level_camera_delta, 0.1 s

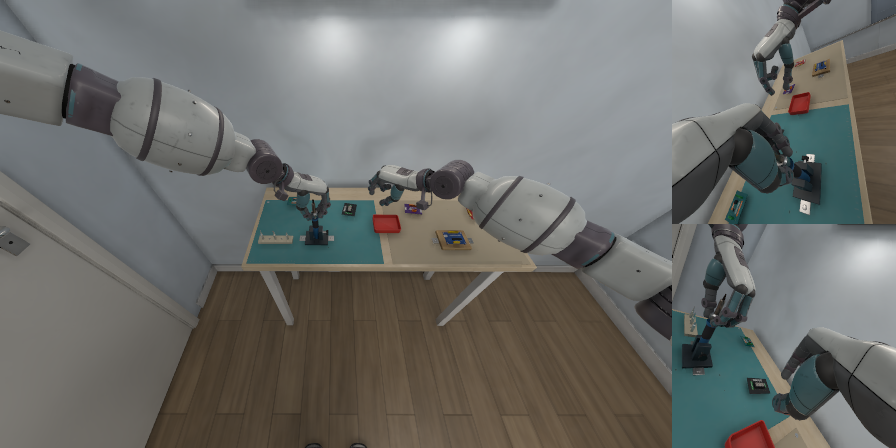R 145 516 582, -27 93 27, -66 -38 65, 16, tips 21 32 153, 23 83 154, 9 54 93. L -69 527 510, 1 100 -2, -84 -1 -55, 15, tips 19 -38 153, 33 -73 153, 9 -74 154. Base. Head 0 49. Camera 1444, 0 75 66, 100 0 0

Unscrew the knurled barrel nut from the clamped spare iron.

R500500500500500500501t500500499i500500500m500500500 L502500498500490501485t505486496i500502499m500506498 B500500500
